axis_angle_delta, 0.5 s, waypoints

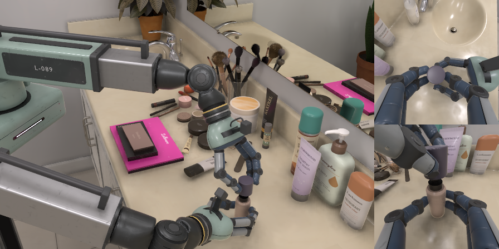R 693 200 45, 33 87 -36, 94 -35 0, 27, tips 0 -22 145, 12 22 147, -12 22 146. L 692 207 123, 53 -29 -80, -48 -88 0, 27, tips 0 22 145, 12 -22 146, -12 -22 146. Camera 820 -417 668, -33 78 -53, 92 39 0

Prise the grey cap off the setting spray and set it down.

right position: 0.0 0.0 0.0; gripper: 1.3; thumb: 0.0 2.1 -0.9; index: 0.0 -1.6 -0.6; middle: 0.0 -1.6 -0.6
left position: -0.1 0.0 1.4; gripper: 1.2; thumb: 0.0 -1.4 -0.5; index: 0.0 1.1 -0.3; middle: 0.0 1.1 -0.3
